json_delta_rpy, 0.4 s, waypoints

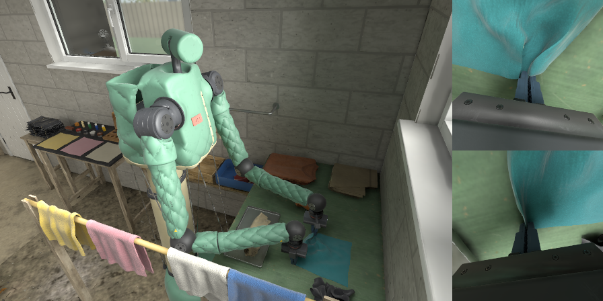R 666 -163 814, 4 0 -100, 100 0 4, 3. L 729 50 813, 5 0 -100, -100 0 -5, 3. Base. Camera 765 -1029 1974, -37 77 -53, 92 40 -6

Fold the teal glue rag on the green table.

{"right": {"position": {"x": 2.9, "y": 2.8, "z": 14.5}, "rotation": {"roll": -0.6, "pitch": -1.7, "yaw": 0.0}, "grip": 0.04}, "left": {"position": {"x": -1.8, "y": 2.9, "z": 12.4}, "rotation": {"roll": 0.4, "pitch": -1.2, "yaw": 0.0}, "grip": 0.04}, "base": {"forward": 0.0, "left": 0.1, "turn_left": 0.0}}
